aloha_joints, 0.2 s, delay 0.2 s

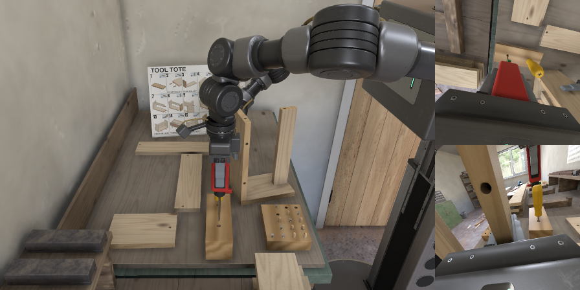R joints 60 26 -99 63 1 64 -123, 540 -40 175, -22 98 0, 98 22 0, 18. L joints 106 14 -121 75 -68 22 -33, 615 177 254, -1 0 -100, -8 -100 0, 42. Torso joints 836. Base. Camera 663 853 741, -5 -86 -51, -100 6 1
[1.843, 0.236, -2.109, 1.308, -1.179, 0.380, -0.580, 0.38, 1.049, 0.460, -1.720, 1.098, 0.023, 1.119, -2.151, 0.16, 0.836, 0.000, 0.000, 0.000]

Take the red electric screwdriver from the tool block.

[1.849, 0.276, -2.054, 1.440, -1.201, 0.320, -0.426, 0.29, 1.079, 0.501, -1.715, 1.194, 0.012, 1.067, -2.130, 0.00, 0.836, 0.000, 0.000, 0.000]
